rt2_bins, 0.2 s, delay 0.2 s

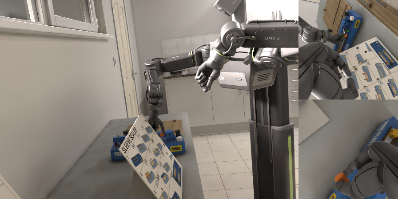R 462 -118 131, -44 21 -87, 79 -38 -49, 4, tips 16 27 104, 14 51 106, 5 38 52, -9 36 47, -18 35 43. L 471 269 367, 57 -2 -82, 34 92 21, 0, tips 15 -31 91, 16 -48 92, 6 -37 62, -8 -34 56, -18 -33 50. Base. Camera 1009 1031 535, -40 -90 -18, -90 42 -13

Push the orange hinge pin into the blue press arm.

0 121 129 123 120 126 130 255 128 128 128 128 128 128 128 128 128 128 128 128 128 128 128 128 128 128 128 128 128 255 128 128 128 128 128 128 128 128 128 128 128 128 128 128 128 128 128 128
